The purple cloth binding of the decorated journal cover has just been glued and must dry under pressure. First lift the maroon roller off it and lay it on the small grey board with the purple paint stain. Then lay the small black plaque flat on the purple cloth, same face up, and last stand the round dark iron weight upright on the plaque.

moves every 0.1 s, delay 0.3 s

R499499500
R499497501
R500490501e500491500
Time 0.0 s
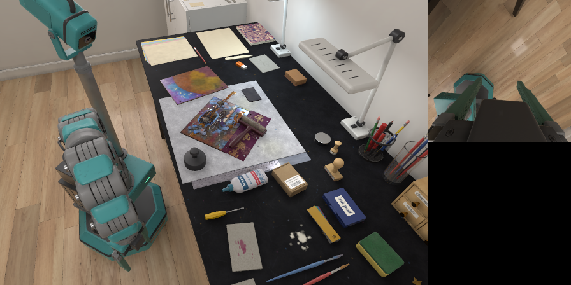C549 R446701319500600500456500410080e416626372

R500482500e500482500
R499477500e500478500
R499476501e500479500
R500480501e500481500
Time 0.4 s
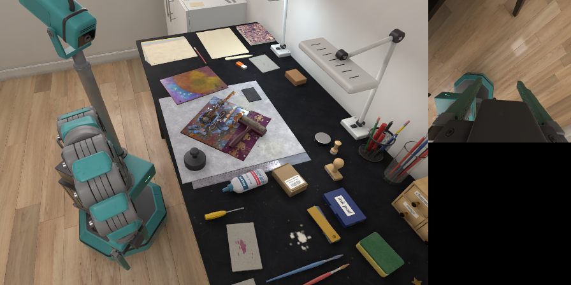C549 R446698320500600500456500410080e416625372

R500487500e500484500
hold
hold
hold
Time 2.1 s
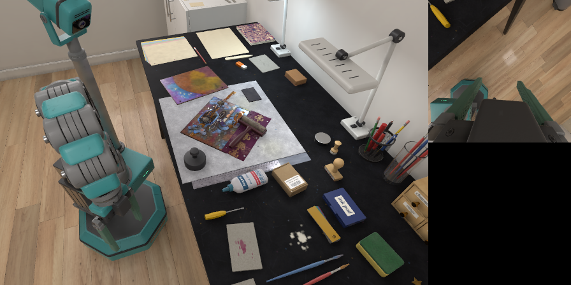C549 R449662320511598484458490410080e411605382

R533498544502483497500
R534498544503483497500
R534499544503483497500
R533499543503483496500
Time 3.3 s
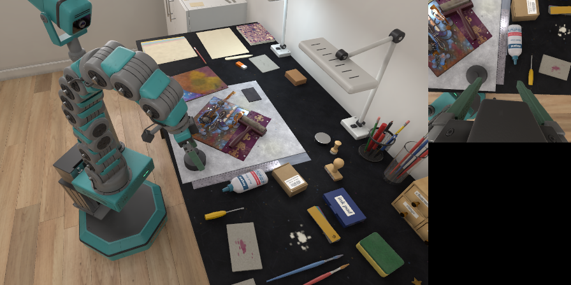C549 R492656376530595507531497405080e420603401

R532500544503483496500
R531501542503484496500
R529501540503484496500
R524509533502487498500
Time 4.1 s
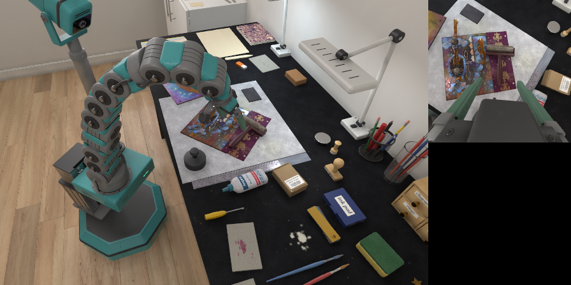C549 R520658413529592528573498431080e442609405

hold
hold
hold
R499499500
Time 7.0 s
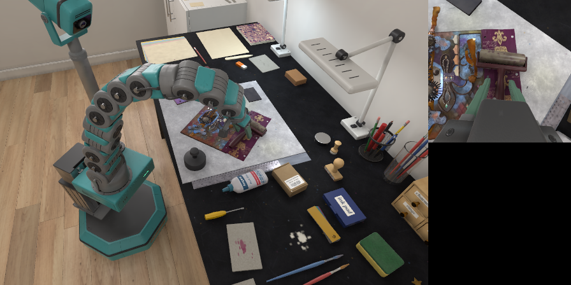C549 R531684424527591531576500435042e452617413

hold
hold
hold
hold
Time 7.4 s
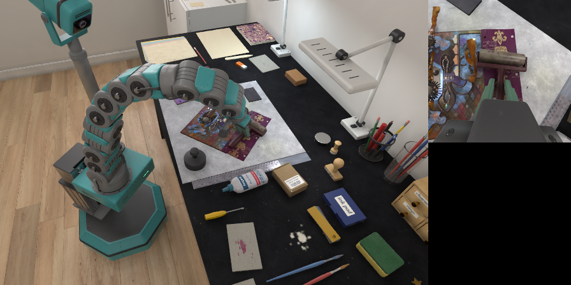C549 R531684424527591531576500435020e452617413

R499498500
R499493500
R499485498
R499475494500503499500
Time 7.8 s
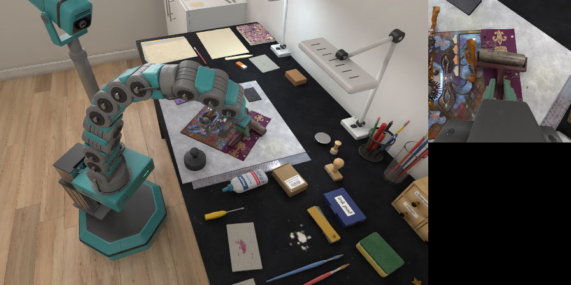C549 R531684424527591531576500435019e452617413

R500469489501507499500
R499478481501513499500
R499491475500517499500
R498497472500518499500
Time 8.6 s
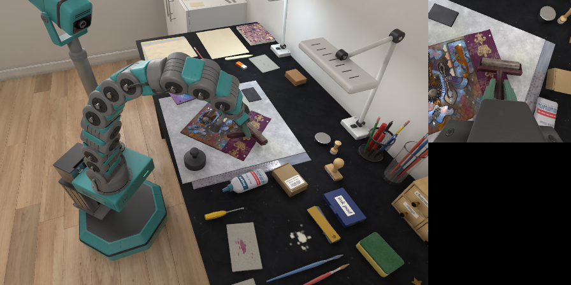C549 R530672412536591522554499416018e447613410

R498498471500518499500
R498498471500518499500
R497498471500519499500
R498498471499519499500
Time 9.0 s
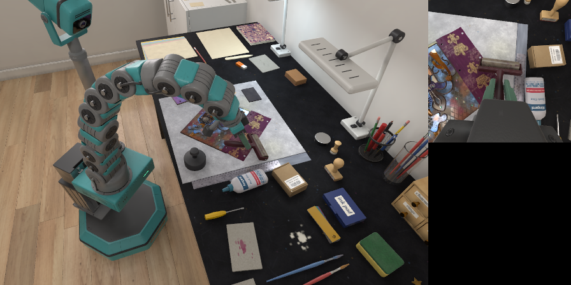C549 R530672399541591510527499404018e444612410

R497498471499518499500
R497498471499518499500
R497498471500519498500
R497498471500519498500
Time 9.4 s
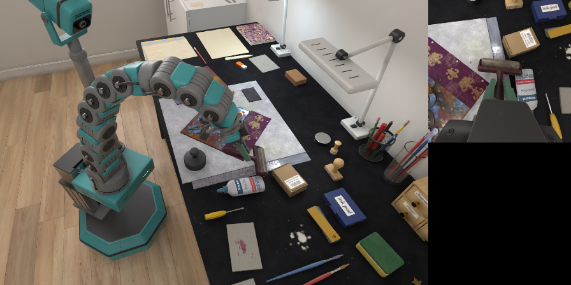C549 R530672386543590498499498400018e443612410

R497498471500518499500
R497499471499518499500
R496500471499519499500
R495500472500519499500
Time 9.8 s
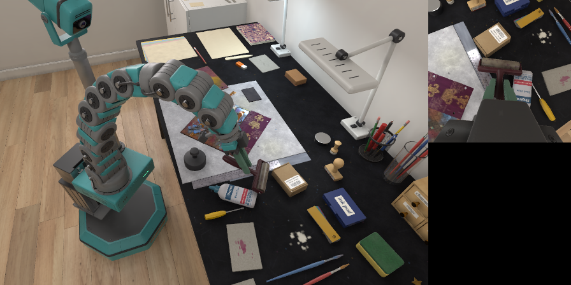C549 R529672373542590485470498405018e444613409

R496500471500518499500
R497499471500518499500
R497498471499519499500
R495499472499519499500
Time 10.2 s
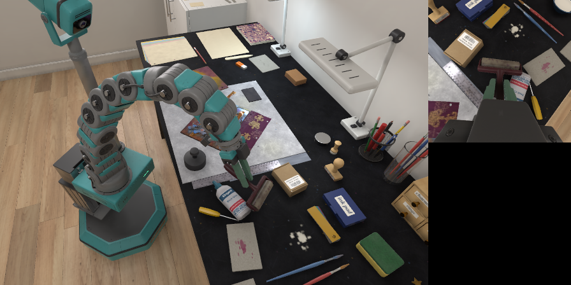C549 R527672360537589474444498417018e447615407

R495499472500518499500
R496499471500518498500
R496500471500518498500
R495498473499518499500
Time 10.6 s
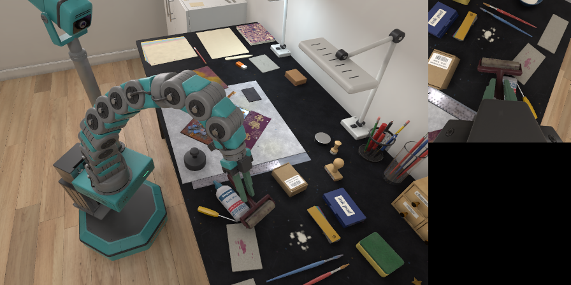C549 R526672348528589463423498437018e453619402

R495499472499519499500
R496500472500519499500
R496500473500517499500e522519473
R496506475500515500500e522518481
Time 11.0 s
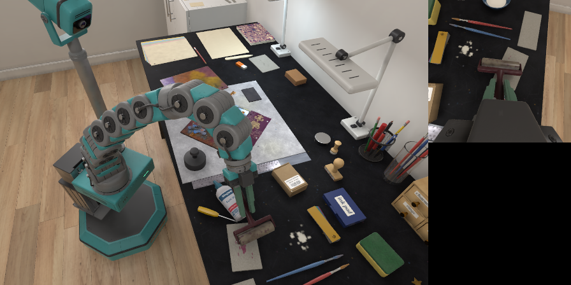C549 R525672335518588457408500461018e459624393

R496511482500513501500e521519486
R496514489500508502500e514513494
R498511496500503502500e508504501
R499505501
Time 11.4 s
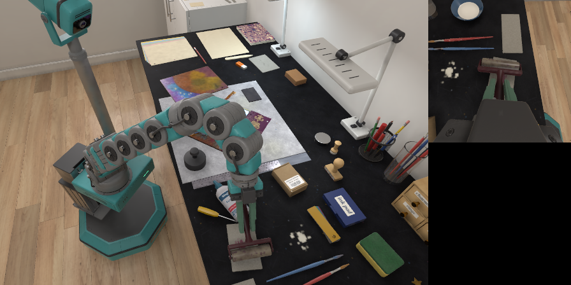C549 R523674324507589454401500486018e467632382

hold
hold
hold
R498503500502500501500
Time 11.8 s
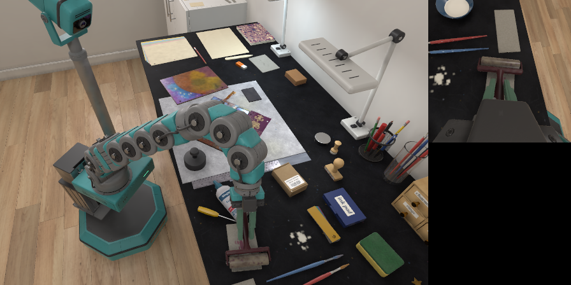C549 R523678322503589454400498491018e471634381

R498508500502500502500
R498511500502500502500e506503498
R498511501503500503500e507504500
R498511501
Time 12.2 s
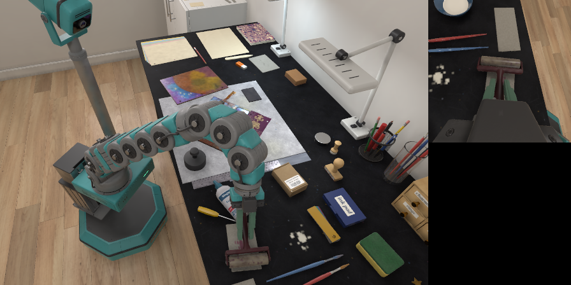C549 R523679322502589455400497491018e471635380

R499513499502500503500
hold
R500512498
hold
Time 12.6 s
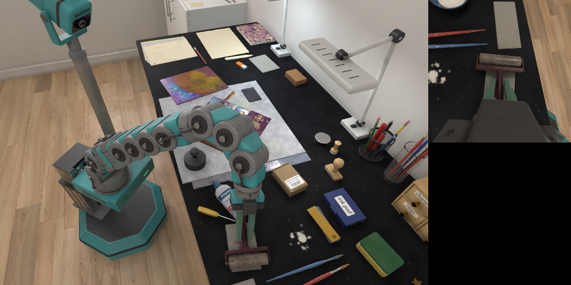C549 R522681323499590457401495491018e473635381

hold
R500500499500500500500
hold
hold
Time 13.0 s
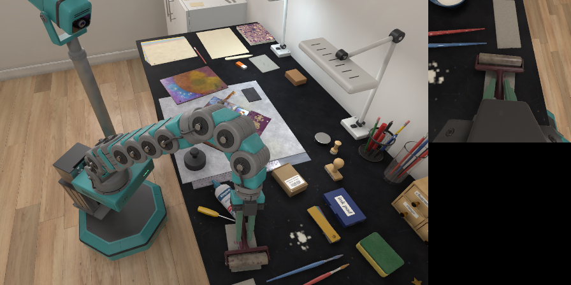C549 R522681322498590457401494491018e474637380

hold
hold
R498500500500500500540
R498505500501500500540
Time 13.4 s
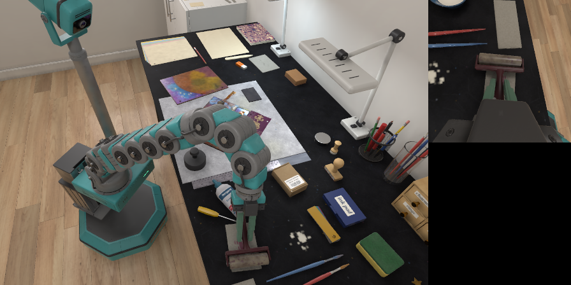C549 R522682322498590457401494491018e474637380

R499509500501501500540
R500509499501501501540
R500501499500500500540
R499498500500500499540
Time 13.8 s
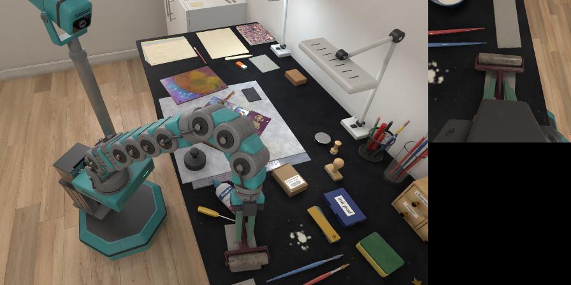C549 R522683322498591458401494491020e473636380

R498498501500500500538
R499499500
hold
hold
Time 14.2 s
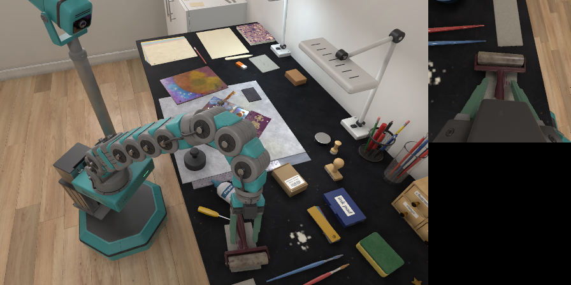C549 R522684322498591459401493491056e473636380

hold
hold
hold
Re502498503
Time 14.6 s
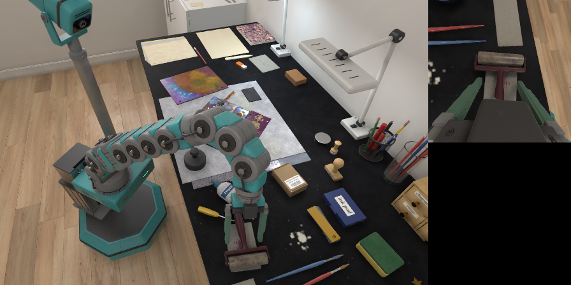C549 R522684322497591458401493491080e474637380

hold
R499498501
R499497500
R499494502499500499500
R499488505498499498500
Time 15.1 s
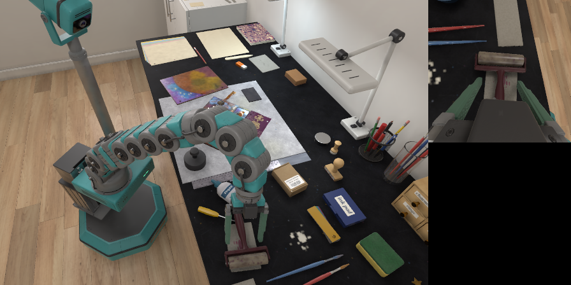C549 R522684322497591458401493491080e474636381

R499478512498497497500
R500474519498495496500
R502480526499489496500
R504488531500484496500
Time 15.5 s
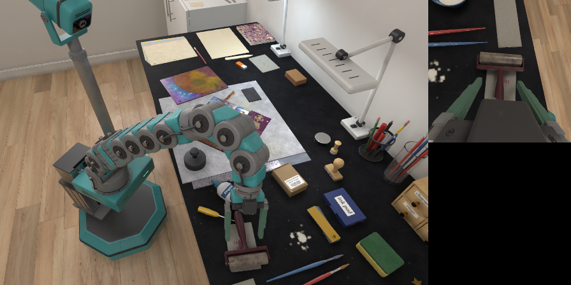C549 R522680324500590457401495490080e473634382

R504495533500483498500
R505497533500482498500
R505499532501482498500
R504497533501482498500
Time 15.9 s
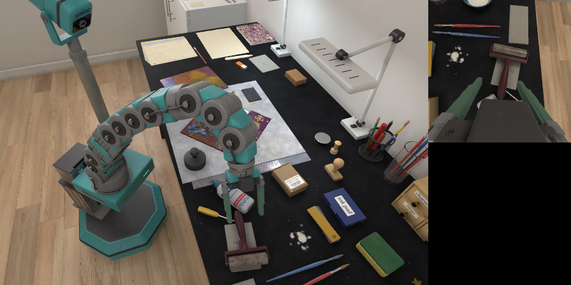C549 R523673336513589456404500472080e463623393

R504499533501482499500
R504498532501481499500
R504500532501481498500
R504499532501482498500
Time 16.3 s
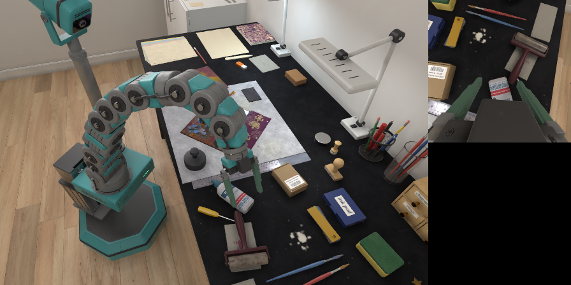C549 R526673351527588462416502446080e453617402

R503498534501482499500
R505498533501482498500
R504499533501482498500
R503499533501482499500
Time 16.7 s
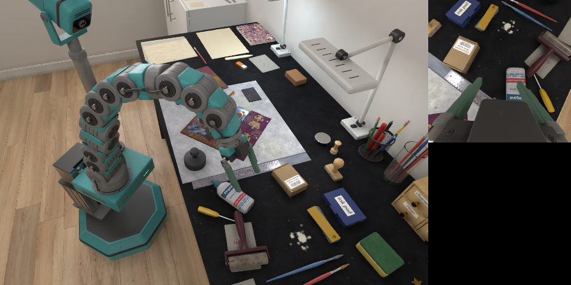C549 R528673366538588472434504425080e445613407

R503498533501482498500
R503499533501482498500
R503499533501482498500
R503500533501481499500
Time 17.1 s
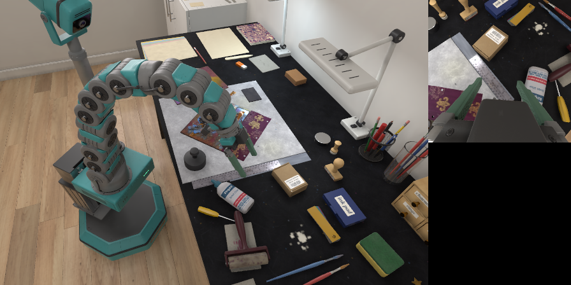C549 R531673381546587484458506409080e440611409

R502499533500481499500
R502499533501482498500
R502498534501482498500
R502498534501482498500
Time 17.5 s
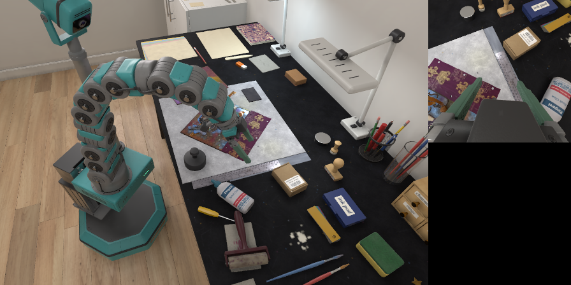C549 R532673396551586499486507401080e437611409

R502498533501482498500
R502499533501482498500
R501499533501482498500
R501499534500481498500
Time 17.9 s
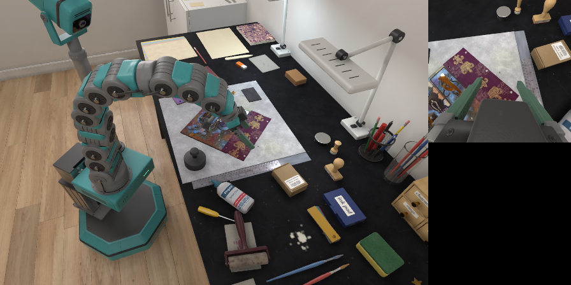C549 R534673411552585514513508401080e436611407

R501499534500481498500
R502499533501482498500
R501499532501482498500
R501499533501482498500
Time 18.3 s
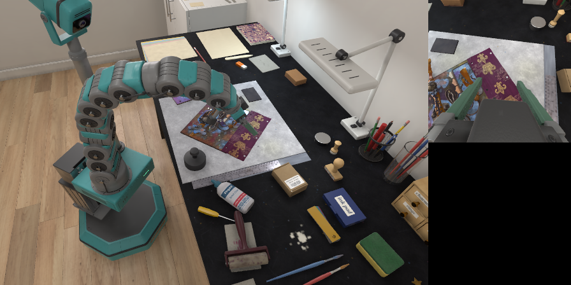C549 R535672426548583528541507409080e439613407

R501498533501482498500
R501498533501482498500
R500499533501482498500
R500499532501482497500
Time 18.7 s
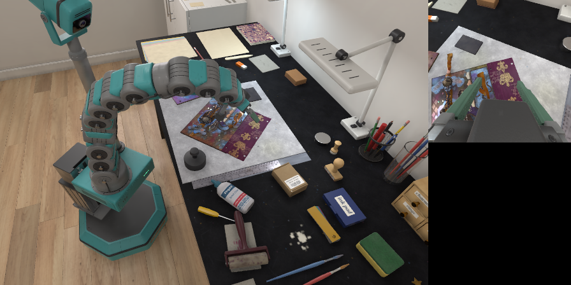C549 R536673441540582541565506424080e446616408

R500499532501482497500
R499499533501482498500
R500498532501482498500
R500500532501481498500
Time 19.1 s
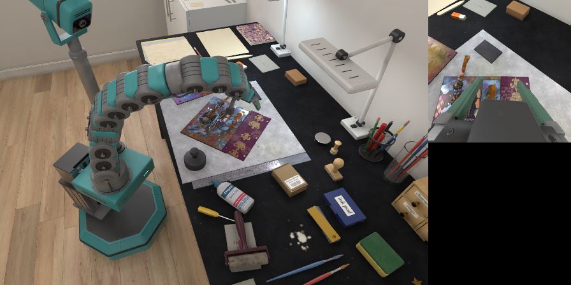C549 R536672456530580552584504445080e454619411

R501499532501482498500
R501501531501483498500
R507505528501486498500
R512508523501490499500e532522519
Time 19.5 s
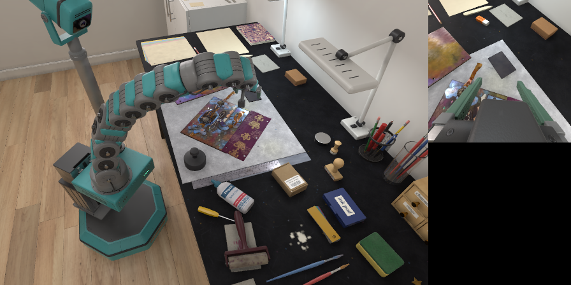C549 R536672471516579559596502471080e464624419

R512509514500494500500e525517510
R510508506e516511503
R505503502501500499500e506505501
hold
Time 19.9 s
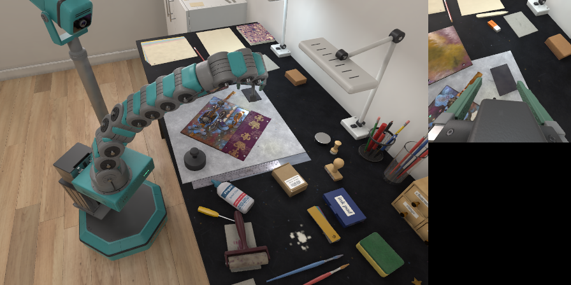C549 R541675482506579561600500490080e477632428

R499499500
hold
hold
R499500500
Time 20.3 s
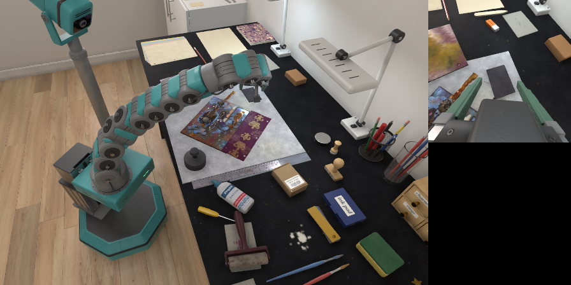C549 R543677483506579561600500491080e481634429

R500504504
R501508508
R501515511
R500519512
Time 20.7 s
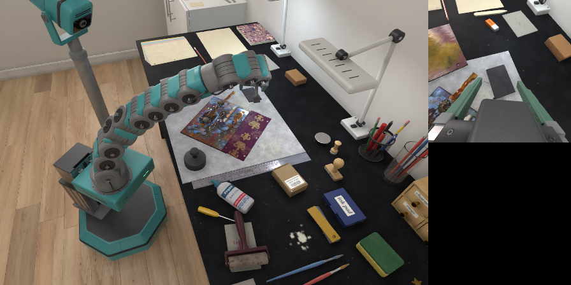C549 R543677483506579561600500491080e481634429

R500514508
R499508503
R499503500
hold
